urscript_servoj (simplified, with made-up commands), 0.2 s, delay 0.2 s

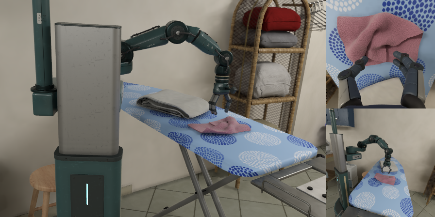R joints 37 49 59 64 -6 55 160, 185 -519 978, -8 -4 -100, -46 89 0, 52, tips 0 -34 122, 10 33 123, -10 33 123. Torso joints 789. Camera -1167 -163 1385, 95 -8 -29, -6 -100 6
servoj([0.6390, 0.8626, 1.0231, 1.1245, -0.0967, 0.9639, 2.7873])
rq_move(130)
set_thumb([0.000, -0.034, 0.122])
set_index([0.010, 0.033, 0.123])
set_middle([-0.010, 0.033, 0.123])
set_torso([0.789])

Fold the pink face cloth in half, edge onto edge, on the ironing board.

servoj([0.7133, 0.8003, 1.1561, 1.0569, -0.0055, 0.9301, 2.7454])
rq_move(129)
